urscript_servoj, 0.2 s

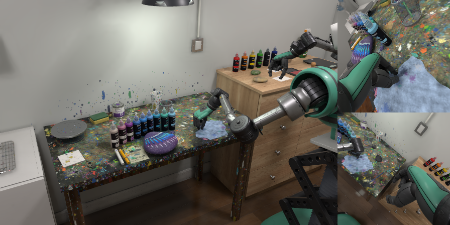R joints 102 30 -69 125 70 -91 80, 400 43 307, -5 17 -98, 97 26 0, 25, tips 15 19 124, 15 75 126, 6 44 74, -10 40 66, -21 39 60. L joints 40 45 -32 91 18 -95 87, 550 388 16, -1 -5 -100, -39 -92 5, 0, tips 15 -38 125, 16 -56 127, 6 -44 74, -10 -40 66, -21 -39 59. Torso joints 209. Camera -598 1181 812, 79 -41 -45, -46 -89 0
servoj([1.7770, 0.5314, -1.2059, 2.1807, 1.2141, -1.5800, 1.3943]) # right
rq_move(188) # right
set_thumb([0.015, 0.019, 0.124]) # right
set_index([0.015, 0.075, 0.126]) # right
set_middle([0.006, 0.044, 0.074]) # right
set_ring([-0.010, 0.040, 0.066]) # right
set_little([-0.021, 0.039, 0.060]) # right
servoj([0.6901, 0.7843, -0.5640, 1.5964, 0.3082, -1.6619, 1.5211]) # left
rq_move(255) # left
set_thumb([0.015, -0.038, 0.125]) # left
set_index([0.016, -0.056, 0.127]) # left
set_middle([0.006, -0.044, 0.074]) # left
set_ring([-0.010, -0.040, 0.066]) # left
set_little([-0.021, -0.039, 0.059]) # left
set_torso([0.209])

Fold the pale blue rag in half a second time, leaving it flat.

servoj([1.7775, 0.5291, -1.2066, 2.1768, 1.2140, -1.5798, 1.3926]) # right
rq_move(187) # right
set_thumb([0.015, 0.018, 0.125]) # right
set_index([0.015, 0.074, 0.126]) # right
set_ring([-0.010, 0.040, 0.065]) # right
servoj([0.6883, 0.7806, -0.5676, 1.5887, 0.3088, -1.6569, 1.5200]) # left
set_thumb([0.018, -0.065, 0.113]) # left
set_index([0.022, -0.025, 0.113]) # left
set_middle([0.006, -0.044, 0.071]) # left
set_ring([-0.010, -0.040, 0.063]) # left
set_little([-0.021, -0.039, 0.056]) # left
